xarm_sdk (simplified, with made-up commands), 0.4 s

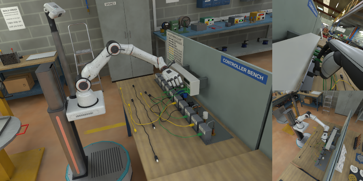R 800 -155 189, 31 -36 -88, -1 -93 37, 0, tips 25 52 154, 26 82 156, 9 64 88, -14 62 79, -31 60 72. Base. Camera 238 -1368 912, 15 87 -47, 97 -22 -11
arm.set_servo_cartesian([800.4, -154.8, 189.0, 156.9, -17.1, 6.2])
arm.set_gripper_position(0)
arm.move_thumb(25.3, 51.8, 153.9)
arm.move_index(25.7, 81.7, 155.9)
arm.move_middle(9.3, 64.4, 88.1)
arm.move_ring(-14.5, 61.6, 78.7)
arm.move_little(-31.3, 59.8, 71.6)
base.move(0.0, 0.0, 0.0)

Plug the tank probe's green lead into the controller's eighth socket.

arm.set_servo_cartesian([805.3, -154.3, 189.8, 157.2, -17.6, 5.7])
arm.move_thumb(27.1, 60.5, 149.4)
arm.move_index(26.7, 74.2, 152.9)
arm.move_middle(9.3, 63.9, 88.6)
arm.move_ring(-14.7, 62.5, 77.8)
arm.move_little(-30.4, 59.1, 71.5)
base.move(-0.1, -0.1, 0.0)
